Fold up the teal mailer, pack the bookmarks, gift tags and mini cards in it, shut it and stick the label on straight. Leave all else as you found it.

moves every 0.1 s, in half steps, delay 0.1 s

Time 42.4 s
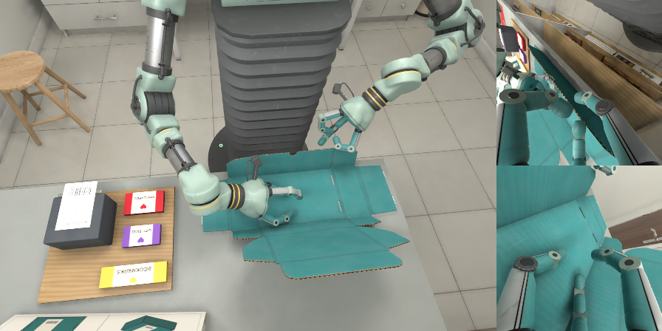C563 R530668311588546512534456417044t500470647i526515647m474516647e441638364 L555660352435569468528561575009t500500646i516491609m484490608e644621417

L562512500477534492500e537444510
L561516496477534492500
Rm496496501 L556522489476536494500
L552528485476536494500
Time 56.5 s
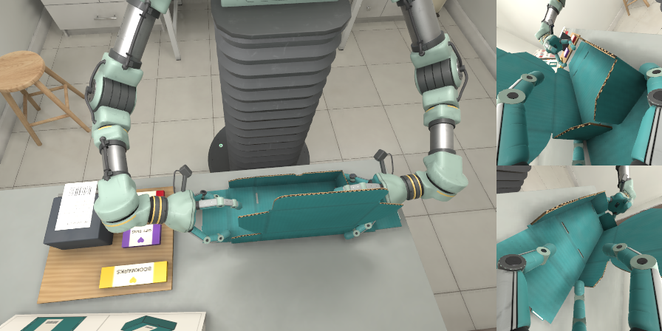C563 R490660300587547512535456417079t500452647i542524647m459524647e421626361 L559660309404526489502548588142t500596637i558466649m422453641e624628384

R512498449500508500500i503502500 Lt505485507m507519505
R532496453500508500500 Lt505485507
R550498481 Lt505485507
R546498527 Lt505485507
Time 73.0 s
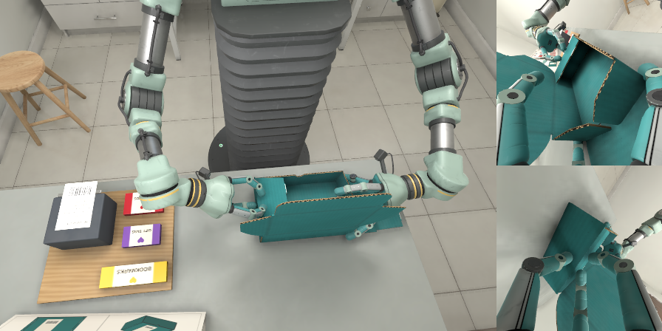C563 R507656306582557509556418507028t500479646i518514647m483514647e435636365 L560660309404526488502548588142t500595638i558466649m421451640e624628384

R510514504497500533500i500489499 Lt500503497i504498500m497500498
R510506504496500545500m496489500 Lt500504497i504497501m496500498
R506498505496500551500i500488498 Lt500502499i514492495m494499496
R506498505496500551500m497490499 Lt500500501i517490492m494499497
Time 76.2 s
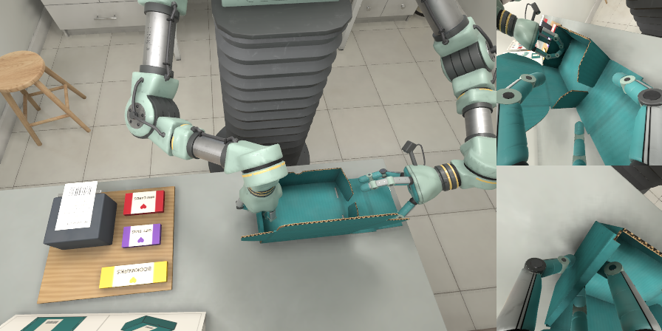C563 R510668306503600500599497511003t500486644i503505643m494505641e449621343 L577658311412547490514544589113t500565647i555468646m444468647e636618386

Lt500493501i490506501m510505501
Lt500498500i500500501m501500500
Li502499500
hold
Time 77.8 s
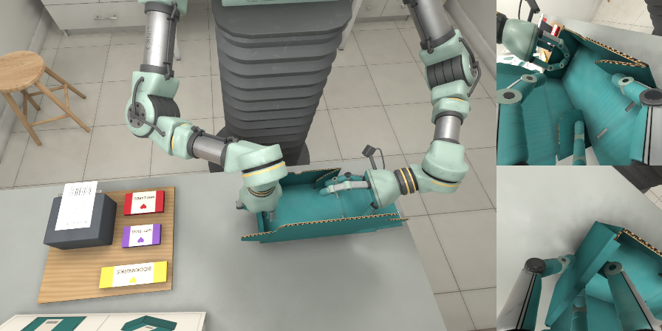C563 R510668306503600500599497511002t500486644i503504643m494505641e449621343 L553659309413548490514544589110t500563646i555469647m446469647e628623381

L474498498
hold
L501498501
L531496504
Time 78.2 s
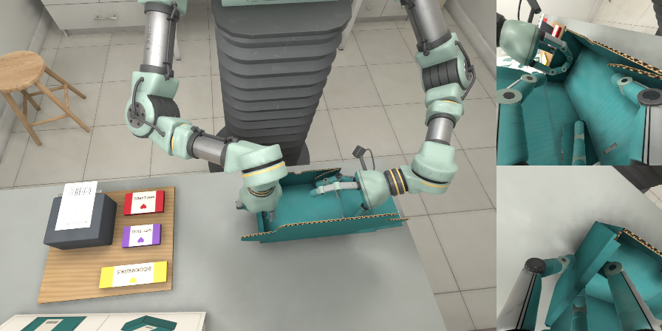C563 R510668306503600500599497511002t500486644i503504643m494505641e449621343 L548659308413548490514544589109t500563647i555469647m446469647e625624379

L563494509t500497499i497502500m503501500
L590492512t500489499i490506500m510506500
L598490515i490506500m510506500
L602490513t500492500i490506500m510506500
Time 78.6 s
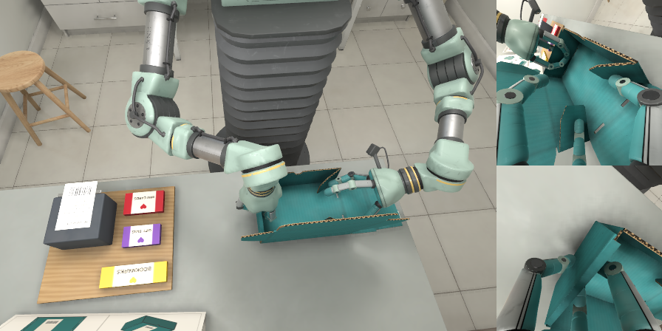C563 R510668306503600500599497511002t500486644i503504643m494505641e449621343 L559659310413548490514544589096t500555647i549472647m452472647e629623382

L598490512497500500500t500495500i490506500m510506500
L584496512487506499500t500496500i490506500m510506500
L567502513476514497500t500495500i489506500m511506500
L554506512467520494500t500489500i489506500m511506500
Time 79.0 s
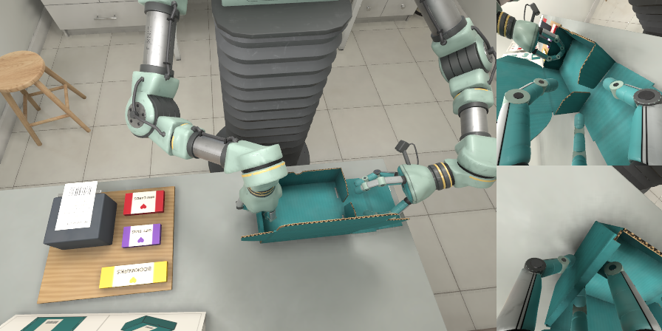C563 R510668306503600500599497511002t500486644i503504643m494505641e449621343 L575658311413547490515548587073t500549646i537479647m463479647e635619386

L550508511463522493500t500488500i489506500m511506500
L548508509462522494500t500488500i489506500m511506500
L550508511462522494500t500488500i489506500m510506500
L550508511462520494500t500488500i495503500m505503500
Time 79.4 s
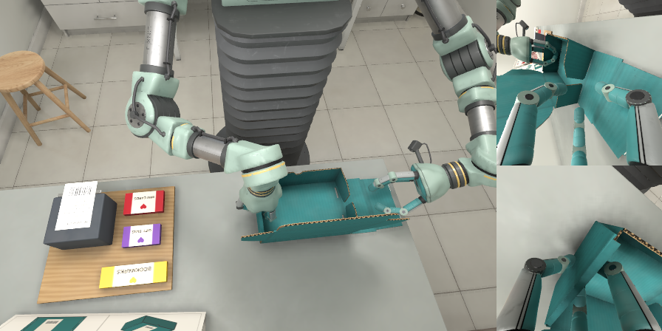C563 R510668306503600500599497511002t500486644i503504643m494505641e449621343 L584659313413548490527564572045t500535647i525486647m476486647e637619388

L550508511463520493500t500488500i495503500m504503500
L549508512461520492500t500495499i492505497m508505497
L546506510463520493500t500498500i498501500m502501500
L531504507474516495500t500496499i495503498m505503498
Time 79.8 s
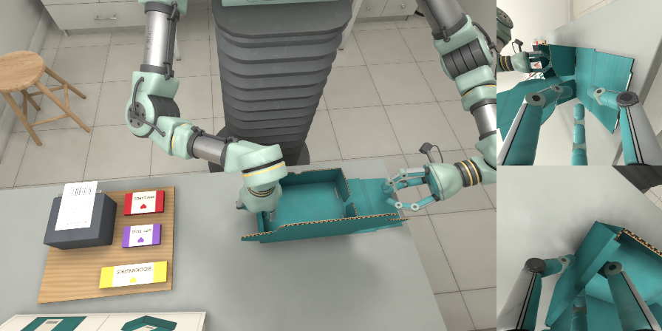C563 R510668306503600500599497511002t500486644i503504643m494505641e449621343 L592661314413549490536576555027t500523646i518489647m482490647e637619389

Lt500491497i491505496m509505496
Lt500499501i502499501m498499501
Lt500502501
hold
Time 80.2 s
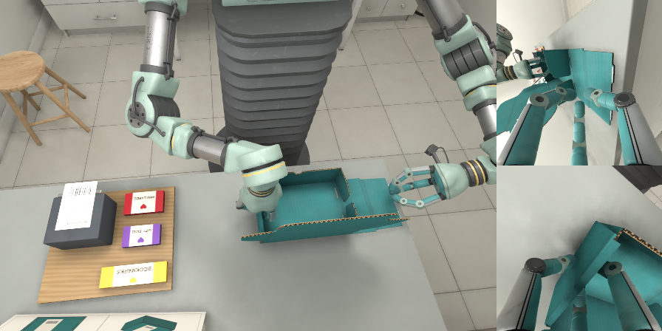C563 R510668306503600500599497511002t500486644i503504643m494505641e449621343 L596662315413549490541581543017t500519646i513492645m487493645e637619389

Li503498501m497498501
hold
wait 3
L514500502486506498500
R497508503501500496500 L531502504474514495500
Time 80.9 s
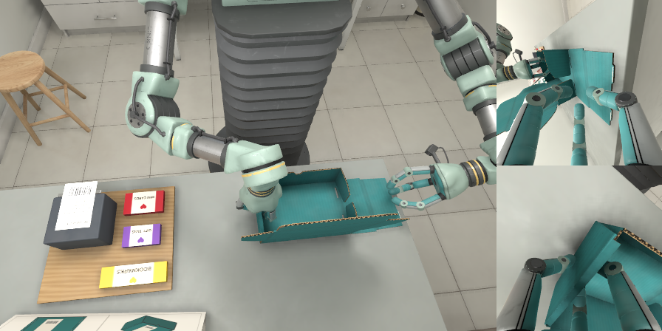C563 R510668306503600500599497511002t500486644i503504643m494505641e449621343 L596662315413549490541581543026t500521646i518490647m482490647e637619389

R494508503502500486500 L544506508464518494500
R490506502505500472500 L548506509463520493500
R487506502507500463500 L549506512463522493500
R486506501506500459500t500526483 L544506511464520494500
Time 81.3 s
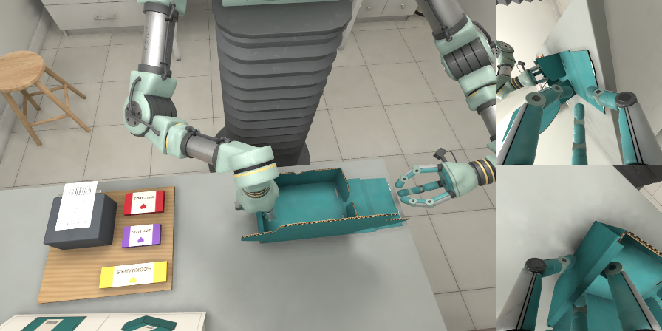C563 R510668306512599501599488511002t500486643i503505643m494505641e447622344 L604663316414550490547586522026t500521646i518489647m482490647e637618389

R485506502506500459500 L526506508474514495500
R486506501506500459500t500525484m526483476 L503510503486508498500
R489506500503500470500e482528535 L474508498
L452502496
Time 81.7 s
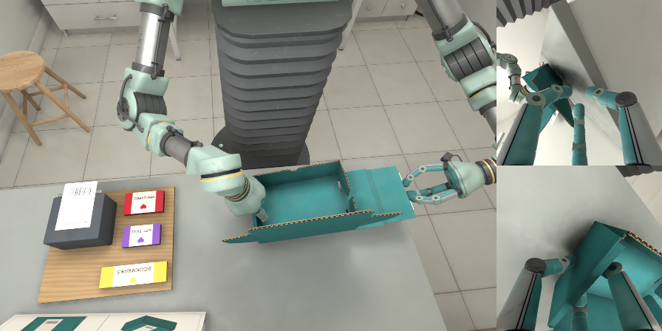C563 R508668306534594504593465510003t500486643i503505643m494506641e439627351 L608665317414550490550587506026t500521646i518489647m482490647e637618388

R497506503 L437498494
R500506503500500500500 L436496493
R504506504501500514500 L455498496
R510506504497500530500 L474498498
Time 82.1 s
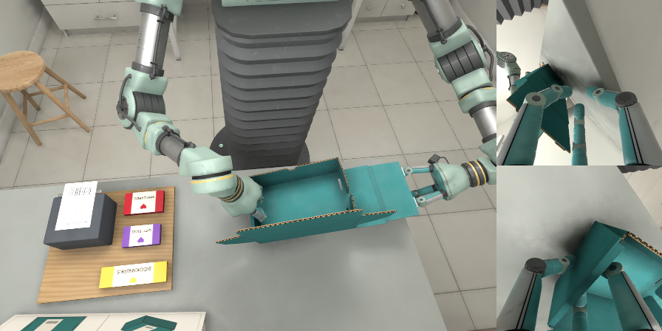C563 R508668306538593504592462510003t500487643i503505643m494506641e438629353 L598665316414550490550587505026t500521646i518489647m482490647e635621390

R513506504496500543500
R514508505495500547500 L496494502500500497500
R514508505495500547500 L492480500501500487500
R516510506495500547500 L484464499503500476500e527474506
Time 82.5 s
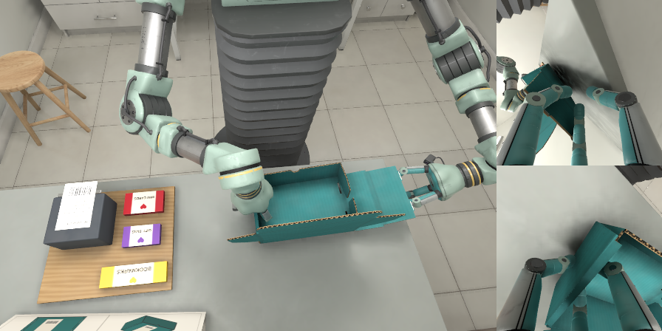C563 R509668306515599501598485511002t500486643i503505643m494505641e444624347 L596665316414551490551586505026t500521646i518490647m482490647e635622390

R516512506495500550500 L477450498504500466500
R514514505495500547500t500526483 L474446498506500462500
R510516504497500533500 L474446498504500460500
R504518504499500518500e537502499 L474446498504500463500
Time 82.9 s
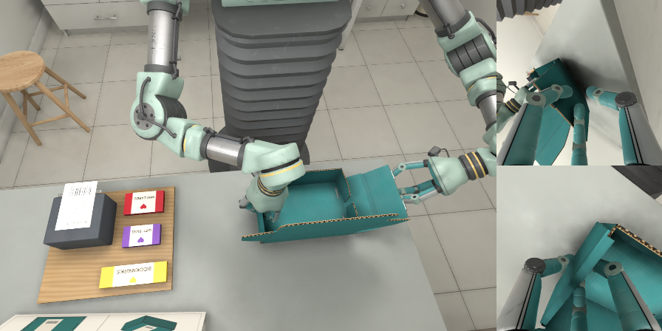C563 R511668306488599498599513511003t500484644i503504642m494504641e454618339 L593658315426567491566575507026t500521646i518490647m482490647e640617391

L462450497503500476500
Rm525485477 L452452496
Ri472482472 L443456494501500501500i500499500
R499516504 L440458491500500506500
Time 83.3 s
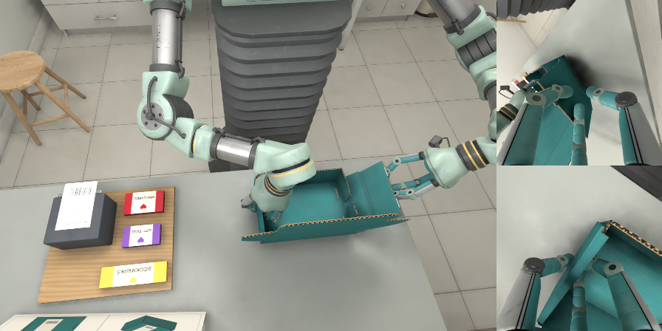C563 R511668306483598497598518511003t500483644i503503642m494504640e458616338 L588650315436576492576565508026t500521646i518490647m482490647e642611388

L435466491500500508500i500498500
Rt500529482 L432476491499500507500
L426484491497500509500
L429490491497500509500
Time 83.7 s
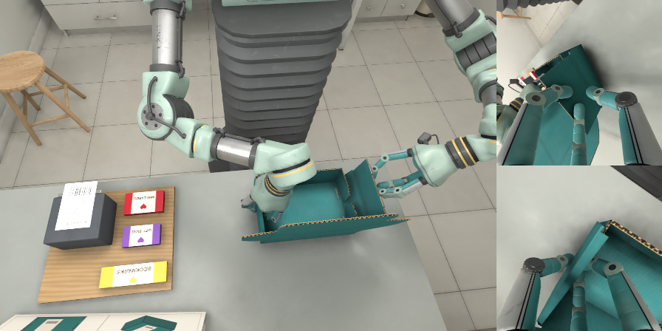C563 R511668306482598497598518511003t500483644i503503642m494503640e458616338 L577645314433573492573568508026t500521646i518490646m482490647e640612384

L449492493499500507500
hold
hold
hold
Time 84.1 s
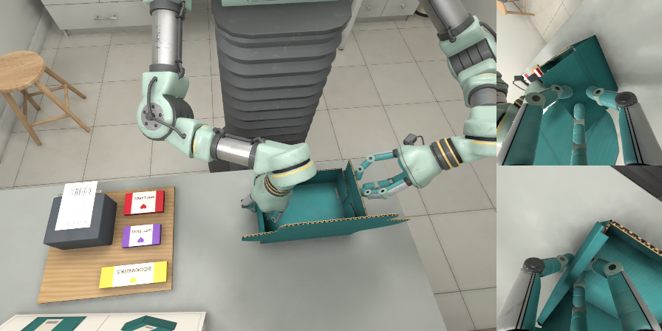C563 R511668306483598497598518511003t500483644i503503642m494503640e458616338 L569644313430571491571570508026t500521646i518490646m482490647e636614382

hold
L493512499500500506500
L486526498499500510500
L481538496499500513500
L481542496498500514500
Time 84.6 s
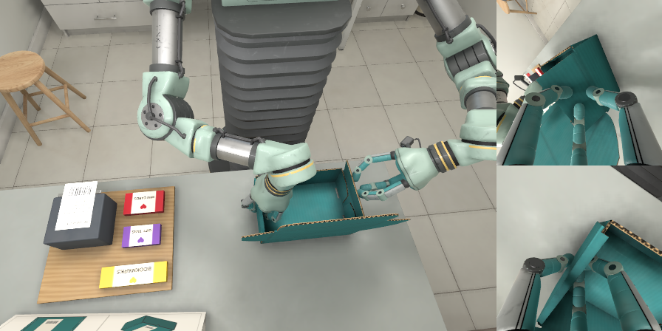C563 R511668306482598497598518511003t500483645i503503642m494503640e458616338 L568646312427568491568573508026t500521646i517489646m482490647e636616382

L486544498498500517500
L493544499496500519500i502500501
L497540500498500514500
L497534500i503502501
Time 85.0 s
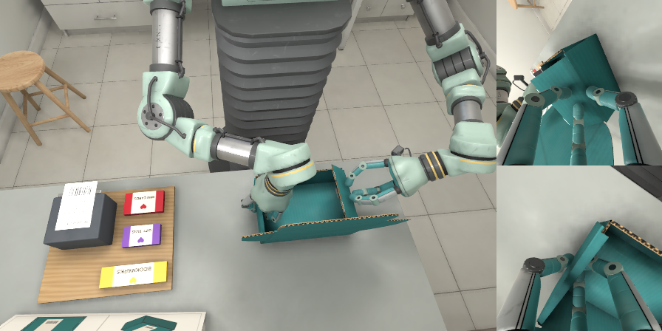C563 R511668306482598497598518511003t500483645i503503642m494503640e458616338 L566652312421560490560580506026t500521646i517487646m483488646e632621384

L496528502500500503500
L497526503m498504500
L499526501i502505500
L497524503i502506501m498505500
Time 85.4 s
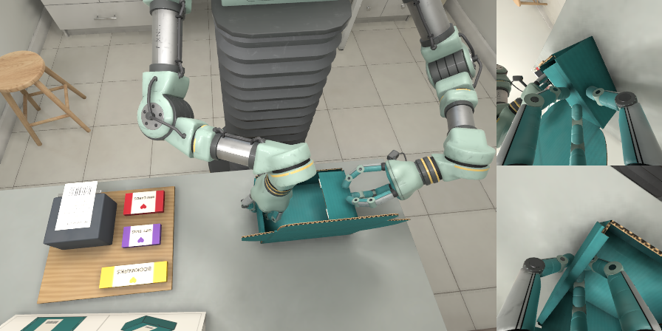C563 R511668306483598497598518511003t500483644i503503642m494503640e458616338 L566656312419557490557582506028t500521646i518485647m483486647e630624386

L493516502504502484500i502507500m498506500
L487508502504502469500t500501501m498507499
L486500501507502454500i502508499m498508499e503472465
L489494500508500450500t500501501i502509499m498509499e503466459
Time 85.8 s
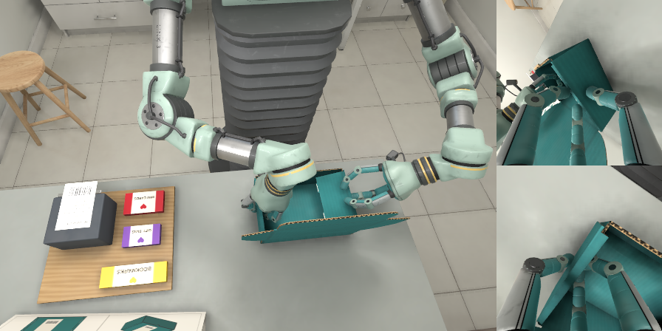C563 R511668306482598497598518511003t500483645i503503642m494503640e458616338 L565657312424564491564576506029t500521646i518486647m482486647e630624384

L489496500508500450500i502509499
L490500502507500449500t500499500i502508499
L492506500505500450500t500497500i502507500m498507500
L492514500507500449500t500497499
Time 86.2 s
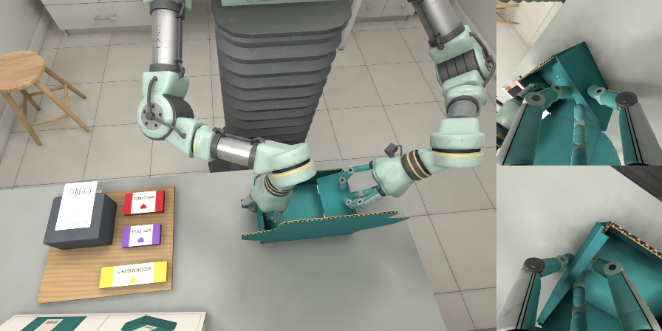C563 R511668306483598497598518511003t500483644i503503642m494504640e458616338 L564656312445583494583556509028t500524648i518490646m481490646e630618377

L492522500507500449500t500496499m499505500
L492528500507500449500
L492530500505500450500t500497499
L493532499507500452500i496504500m504503500
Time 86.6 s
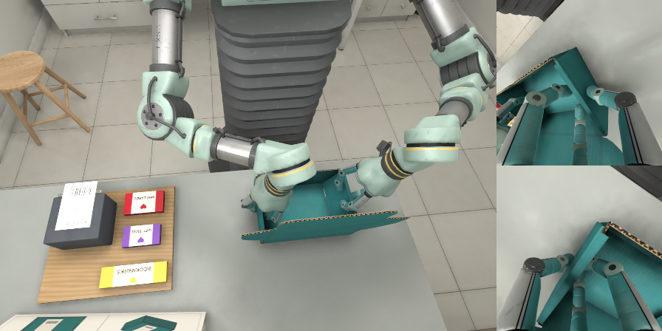C563 R511668306483598497598518511003t500483644i503503642m494504640e459616338 L563659312470595497595530510027t500522647i519491647m481491646e626612368

L497530500505500456500t500498499i494502500m505501500
L500528500504498463500i493501499m505500500
L503522500i493502500m505502500
L504520501501500487500t500499500m505504500
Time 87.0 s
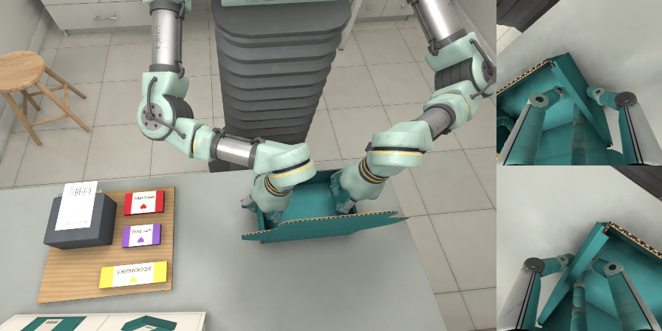C563 R511668306483598497598518511003t500483644i503504642m494504640e459616338 L563663312491600499599509511023t500522647i515490647m484490647e619609360

L507518501i495505500
L507520501i494507498m505506499
L507522501i494508498m505507499
L509522503i494509498m505508499
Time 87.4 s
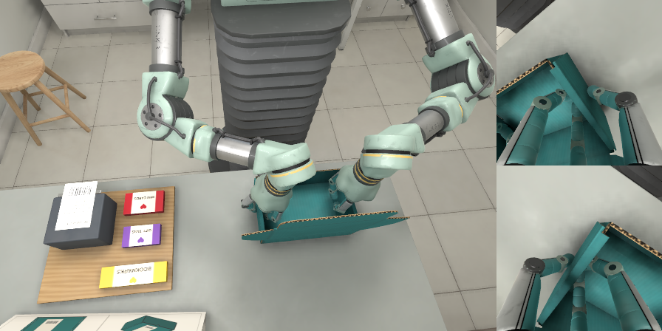C563 R511668306483598497598517511003t500483644i503504642m494504640e459616338 L562666311496600499599504510020t500523648i510489648m489489648e617609358

L510516501m505508499
L510508501i495509498m506509498
Lt500491497i492511494m508511494
Lt500478490i477520481m523520481
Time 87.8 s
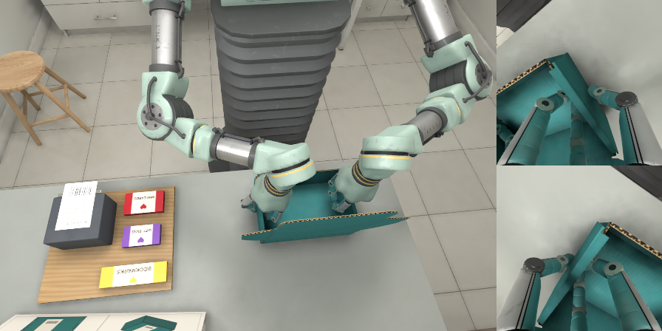C563 R511668306483598497598517511003t500483644i503504642m494504640e459616338 L562666311495600499599505510018t500524648i507489649m491489649e617610359

Lt500467481i466527465m535526465
Lt500465478i464528460m536527460
Li466523463m535523463
Lt500472482m534519465
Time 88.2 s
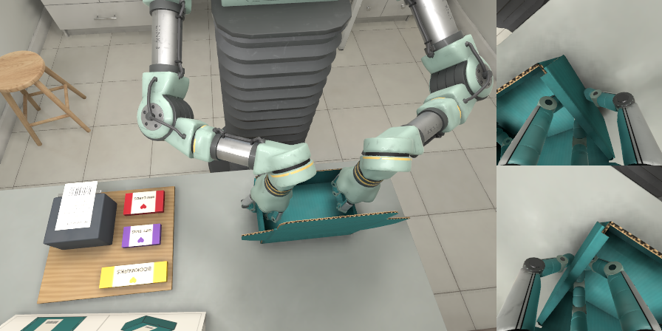C563 R511668306483598497598518511003t500483644i503503642m494504640e458616338 L563667312496600499599504511002t500516645i504498645m495498645e617610359

R499512504t500525485i476484477m522487482 L501498501t500485492i480511485m520511485
R499504504t500510494i493494492m506496495 L501496501t500501500i500501500m500501500
R499500504t500492501i516507503m486508505 Lt500502500i501500500m499500500
Rt500485502i524512504m479512506 Lt500502500i502499500m498499500
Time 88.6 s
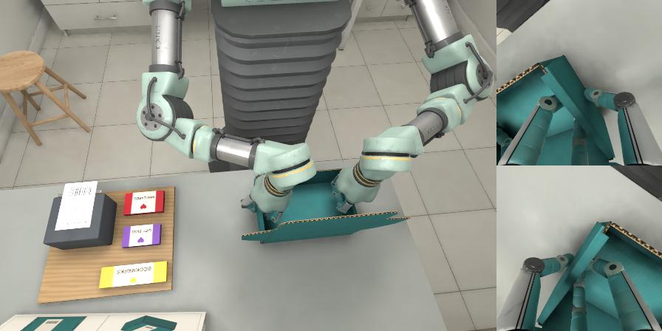C563 R511668306482598498598518511004t500483644i504504642m493504640e458616338 L563667312497600499599503511005t500518645i505497646m493497646e617610359

R500498506t500483503m480511506 Lt500503500i503499499m498499499
Rt500490502i515508503m487507503 Lt500508501i510495500m490494500
R502492504500500492500i506503501 L494496503500500494500t500519501i522488500m479488500e484504494
R506488500502500480500t500501500m498501500 L485496502501500484500t500516501i520489501m481489501
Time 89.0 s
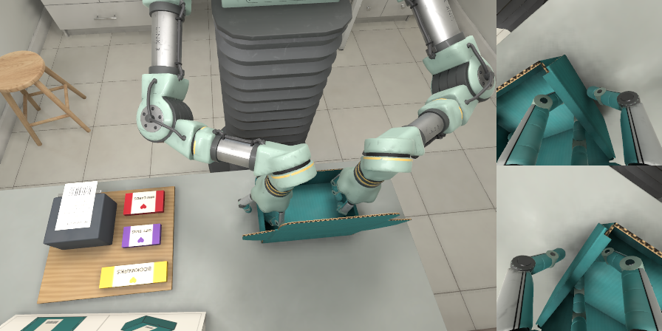C563 R511669306483598498598518511047t500467647i527515646m473515647e458616338 L564667311497600499599503511018t500525646i511494645m488493645e618610359

R504478498504500469500 L482486499502498489500t500507500i513492501m488493501
R496462499504500463500 L492468500499500504500t500497500i505497501
R489442500504500463500 L504444501497500521500t500495500
R484418499503500465500e442486501 L516420504496500531500
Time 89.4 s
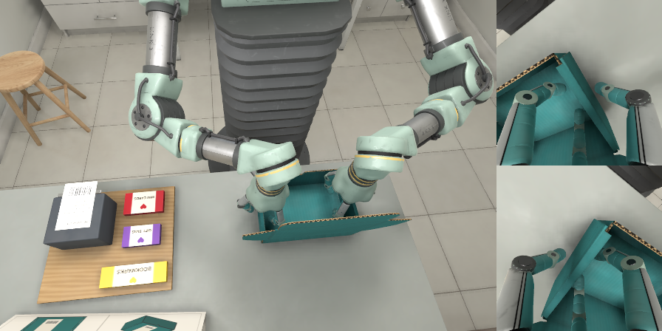C563 R512665306500600500599500511048t500468647i528516646m472516647e453618340 L562664311500600500599500511049t500534646i527484646m473484646e615609357

R477416501504500466500e439486504 L526416505496500534500
R462434497503500467500 L540434507497500533500
R459462497503500473500 L540462507498500526500
R469482498 L527484506499500516500
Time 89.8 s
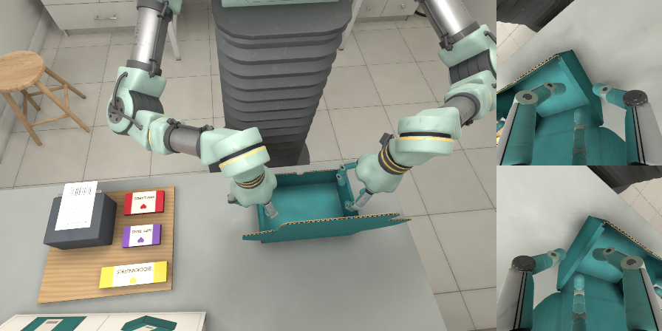C563 R508653305519598502597481511048t500468647i528516646m472516647e442616341 L566652312481598498598519511048t500532646i528484647m472484647e625605361

hold
hold
hold
hold
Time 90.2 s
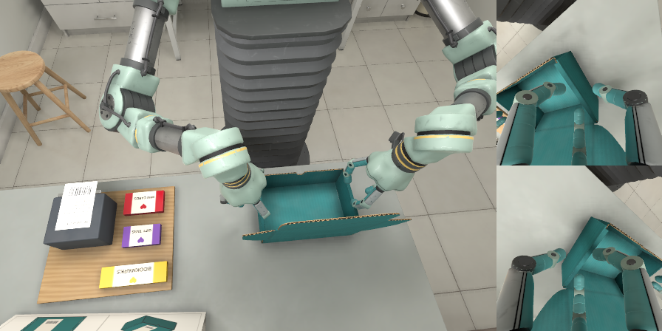C563 R505651305524597502596476511048t500468647i528516646m472516647e437616343 L568651312476597497596524510048t500532646i528484647m472484647e629605365

hold
R500498503
L500496503
R500498503
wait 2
R503504506 L500502503
R507508507500502500500 L501508501500502500500
R507514507 L501514501
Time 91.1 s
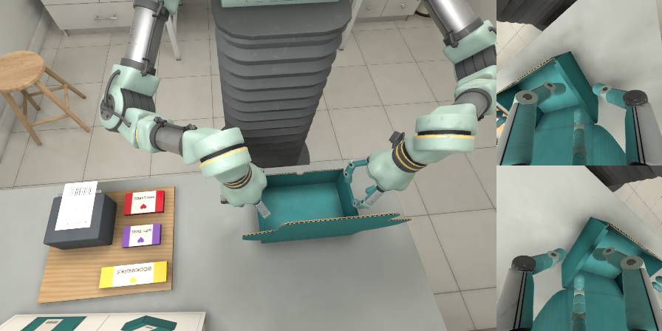C563 R506652305524597502596476511048t500468647i528516646m472516647e437617343 L569651312476597497597524511048t500532646i528484647m472484647e629605365

R504516504 L499516501
R500514503 L499514501
R496512502 L500512503
R496514502 L500514503
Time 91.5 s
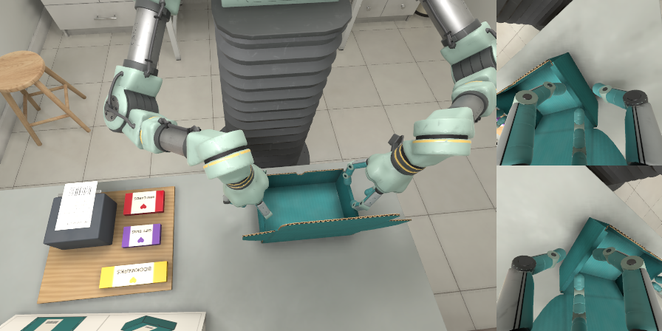C563 R507654306524597502596476510048t500468647i528516646m472516646e438618344 L569654312476597498597524510048t500532646i528484646m473484646e629606366

R494516500 L501518501
R494520500 L501522501
R494522500 L503524503
R496522502i501498502 L503524503
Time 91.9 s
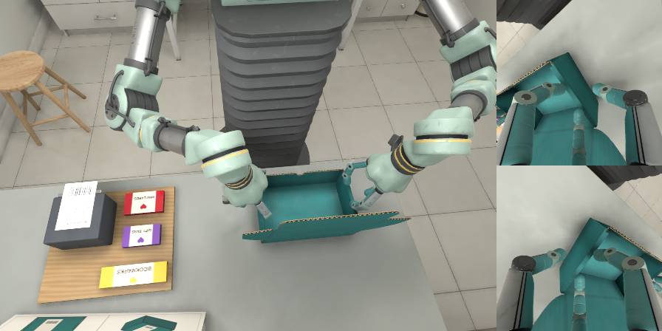C563 R506654306525597502596475510049t500468647i527518646m472517646e438619344 L569654312475597497596525510049t500532646i528483646m472483646e629607366

Rm500497501
R496510499i501496501m500496501 Li500503501
Ri500494500 Li500504502m499503502
Rm500494500
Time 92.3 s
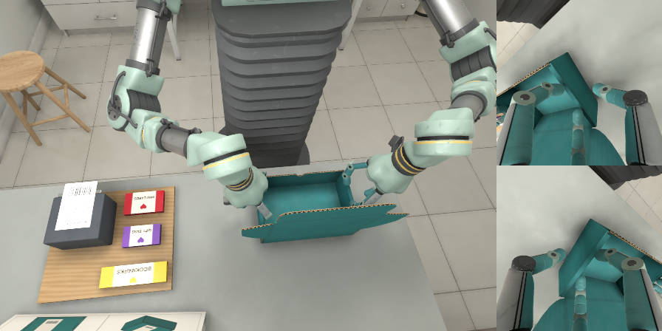C563 R507657306525597502596475510050t500468647i528519647m472519647e439620345 L569654312474597497596526509049t500532646i528482646m473482646e629607366

Ri500493500 Li500505502m498504502
R500502500i500493499m500493499
R513500501i500493499m501493499
R517490502i500493499e519498491 Li500505501m498504501
